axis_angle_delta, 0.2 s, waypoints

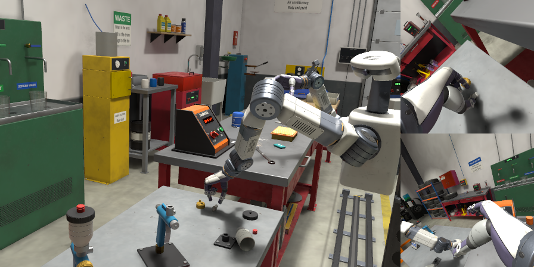R 451 -77 470, -1 90 -43, 94 16 31, 96, tips 15 -12 123, 21 106 124, 4 106 125, -13 107 122, -28 104 102. L 558 244 45, 0 0 -100, -100 -1 0, 16, tips 15 -25 124, 15 -68 126, 6 -44 75, -10 -40 66, -21 -39 60. Base. Camera -90 1501 654, 49 -84 -24, -86 -51 5

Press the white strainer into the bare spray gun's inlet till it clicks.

right position: 0.0 0.0 0.0
left position: 0.0 0.0 -0.1; gripper: 1.5; thumb: 0.0 0.0 0.0; index: 0.0 0.0 0.0; middle: 0.0 0.0 0.0; ring: 0.0 0.0 0.0; little: 0.0 0.0 0.0
